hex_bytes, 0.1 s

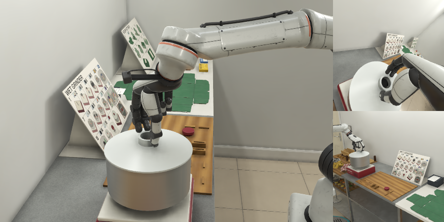R -43 469 908, 0 100 1, -39 0 92, 63, tips 21 24 176, 33 109 178, 9 109 178, -14 57 93, -30 55 85. Base. Camera 1541, 0 41 91, 100 -1 0

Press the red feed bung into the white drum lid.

7DA83677C7FE8017E3895800800800800800800800800800800800800800800800800800800
